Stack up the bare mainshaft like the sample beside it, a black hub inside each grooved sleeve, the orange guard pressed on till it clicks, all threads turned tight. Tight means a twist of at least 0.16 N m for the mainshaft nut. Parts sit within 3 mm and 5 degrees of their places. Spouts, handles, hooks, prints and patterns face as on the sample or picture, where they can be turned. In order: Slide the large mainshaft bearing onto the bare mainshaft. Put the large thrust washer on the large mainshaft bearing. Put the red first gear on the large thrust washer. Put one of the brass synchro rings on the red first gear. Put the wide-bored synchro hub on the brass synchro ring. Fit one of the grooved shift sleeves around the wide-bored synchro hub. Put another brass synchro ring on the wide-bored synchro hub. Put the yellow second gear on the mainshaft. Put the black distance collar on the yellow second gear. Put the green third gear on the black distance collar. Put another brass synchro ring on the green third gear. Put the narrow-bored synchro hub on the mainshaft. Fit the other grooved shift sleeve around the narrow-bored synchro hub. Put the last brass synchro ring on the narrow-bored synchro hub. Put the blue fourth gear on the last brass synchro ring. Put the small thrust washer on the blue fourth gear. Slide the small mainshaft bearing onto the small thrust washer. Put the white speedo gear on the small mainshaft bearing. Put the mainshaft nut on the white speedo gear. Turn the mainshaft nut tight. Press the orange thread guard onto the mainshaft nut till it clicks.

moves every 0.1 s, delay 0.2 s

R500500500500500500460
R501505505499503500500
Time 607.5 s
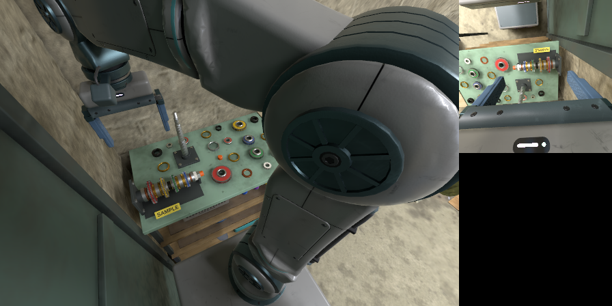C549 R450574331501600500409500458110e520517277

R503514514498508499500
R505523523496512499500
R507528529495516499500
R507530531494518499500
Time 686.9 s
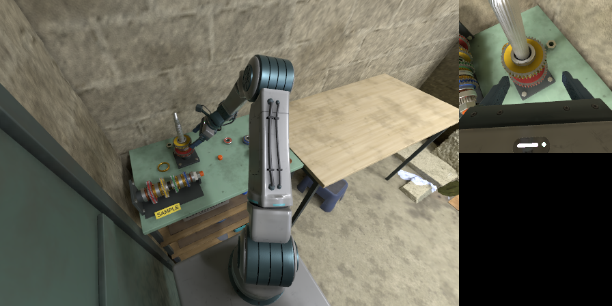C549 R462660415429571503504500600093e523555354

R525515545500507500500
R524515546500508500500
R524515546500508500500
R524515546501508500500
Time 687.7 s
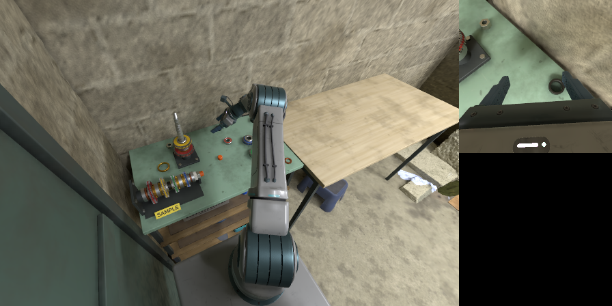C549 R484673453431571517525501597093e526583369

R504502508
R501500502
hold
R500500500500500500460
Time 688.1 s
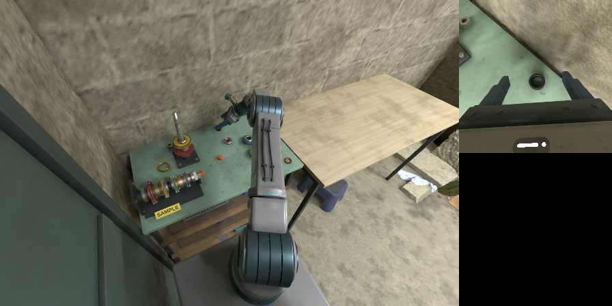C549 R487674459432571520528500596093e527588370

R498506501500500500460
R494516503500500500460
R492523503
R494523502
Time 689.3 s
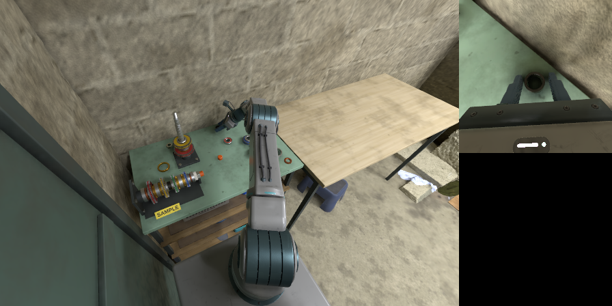C549 R484685460432571520528500596035e525598372

R500499500500500500490
R499491498500500500490
R497479495500499500500
R493467489500498500500
R487460482500497500500
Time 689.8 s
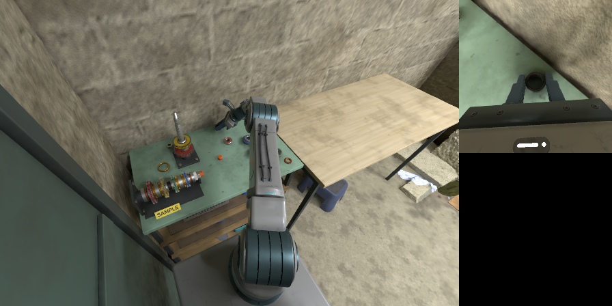C549 R484681459432571519527500596035e525594372

R483458477500496500500
R482458474500495500500
R482459474499494500500
R482459474499495500500
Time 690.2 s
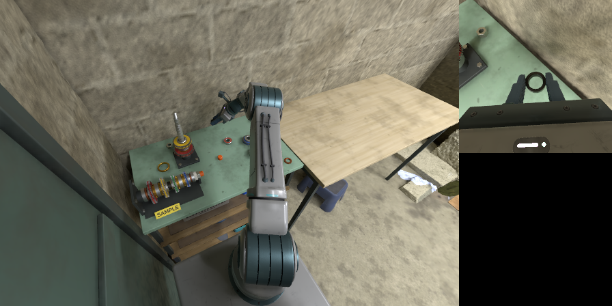C549 R477663450431571516523500597035e524575366

R481460474500495500500
R481459474500495500500
R481459474500495500500
R481460474500495500500
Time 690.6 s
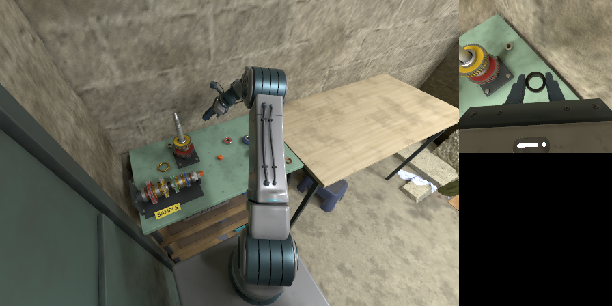C549 R469645439430571511515500599035e520559357

R482460474499495500500
R482460474499495500500
R481460473500495500500
R481460473500495500500
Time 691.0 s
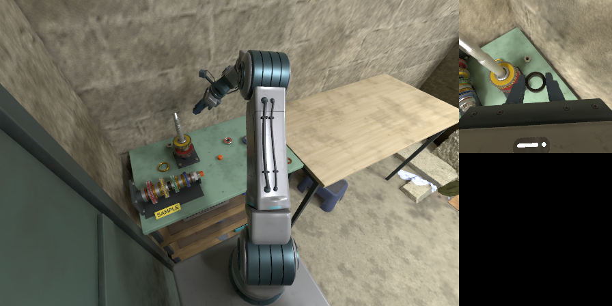C549 R461628428430571506508500600034e517546347

R479465471500495500500
R476472468500495500500
R476483467500495500500
R480495471500496500500
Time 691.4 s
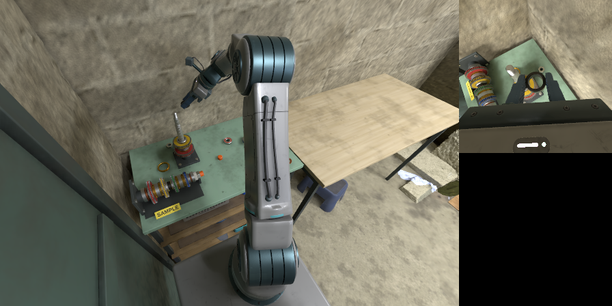C549 R451613416429571501501500600034e514537336

R487502482
R495502493499499501500
hold
hold
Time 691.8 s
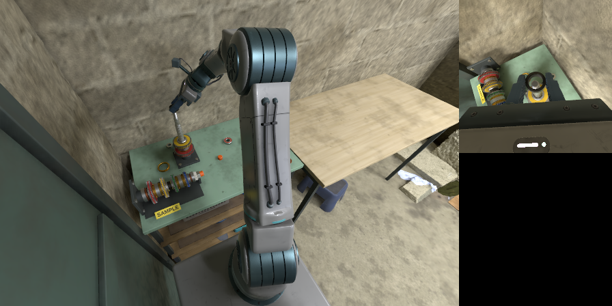C549 R445611407429571498497500600034e512534332

R500502500
R499512499501500499500
R499524499
R499534500
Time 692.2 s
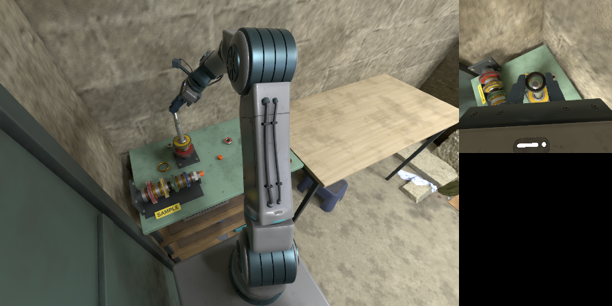C549 R445614407429571498497500600034e512534332

R500537500
R501533500
R501528500
R501532500
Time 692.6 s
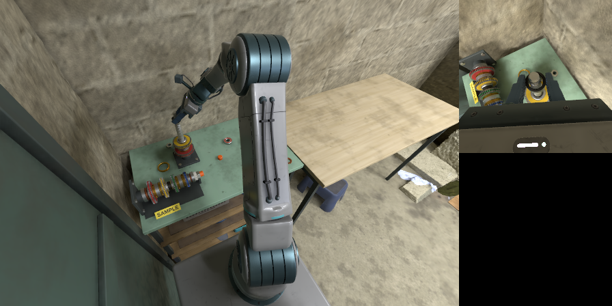C549 R445628407429571498497500600034e512539338

R501539501
R500541500
R501537500
R501527500
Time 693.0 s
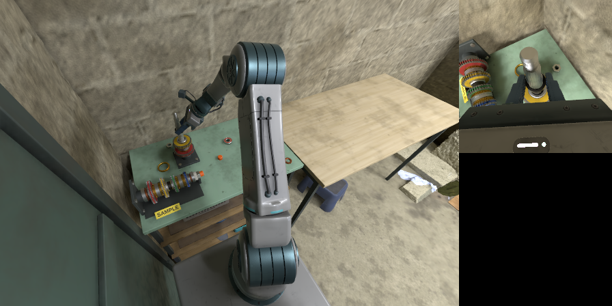C549 R445644407429571498497500600034e513545345

R501515500
R501506500
hold
hold
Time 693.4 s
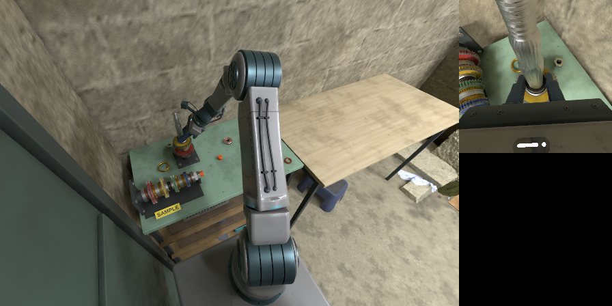C549 R445652407429571498497500600034e513549349

R500500500
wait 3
R500500500500500500540
R500500500500500500540
R500500500500500500540
R500500500500500500516
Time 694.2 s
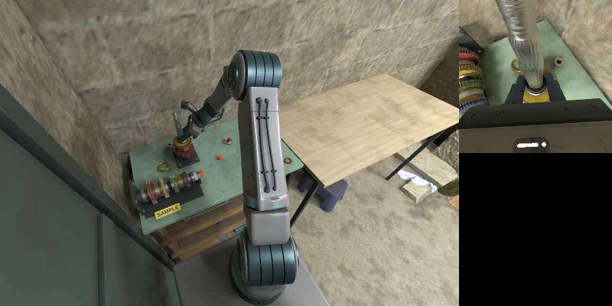C549 R445652407429571498497500600067e513549349

hold
hold
R505499500
R519498501
R534499502
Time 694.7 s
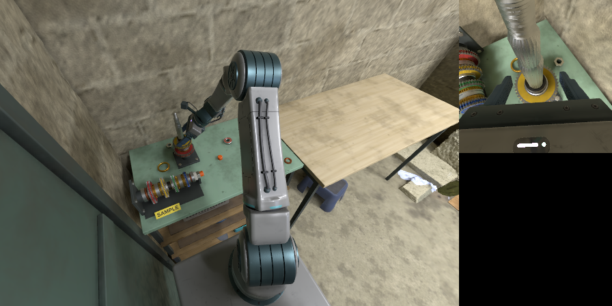C549 R445652407429571498497500600083e513549349

R545501502
R550504502
R552509503
R551513503500501500500
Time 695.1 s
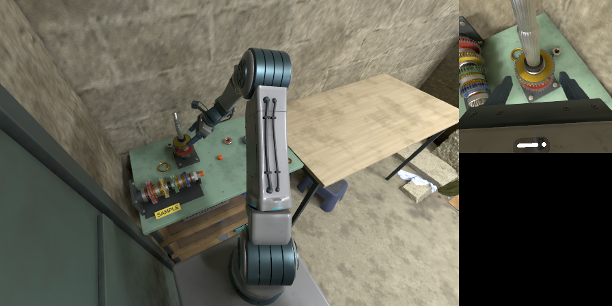C549 R461652407429571498497500600083e522548348

R550515502
R551515502
R551515502500501499500
R550516502
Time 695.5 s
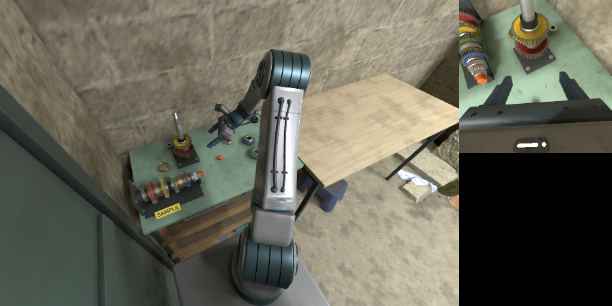C549 R483658408429571499498500600083e532551350

R550516502500501500500
R551515503
R551515503500501500500
R550516503
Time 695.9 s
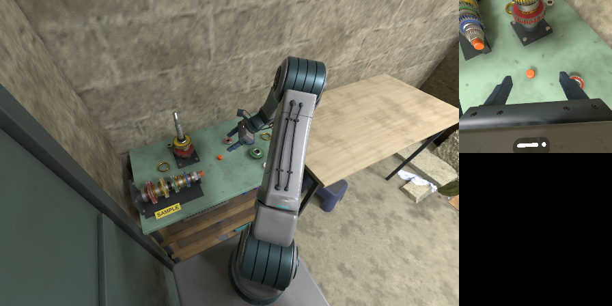C549 R505664409429571500500499600083e542556351

R550516502500501500500
R547515502
R540512502500501500500
R528508501
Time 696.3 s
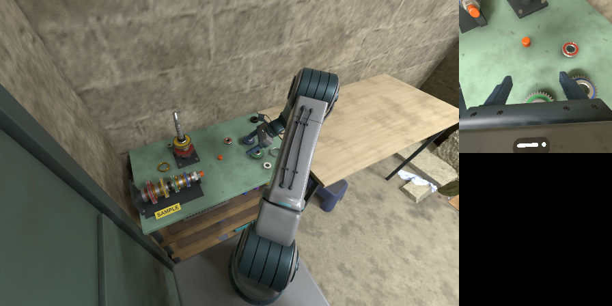C549 R527671409429571501501500600083e552564353

R513504500
R503501500
hold
hold
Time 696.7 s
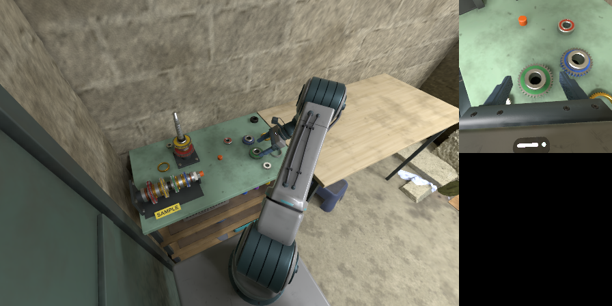C549 R537674410429571501501500600083e556567354

R495509500
R490518499
R491521499
R495519499
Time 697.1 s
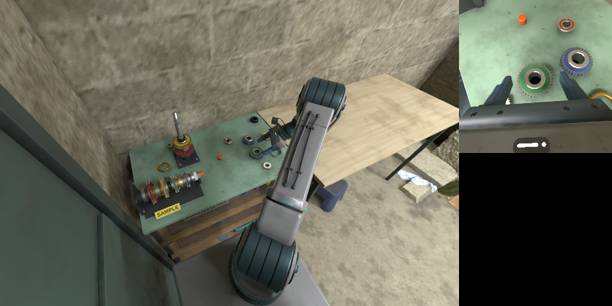C549 R536677410429571501501500600083e556569355

R498511500
R499504500
R500500500500500499500
hold
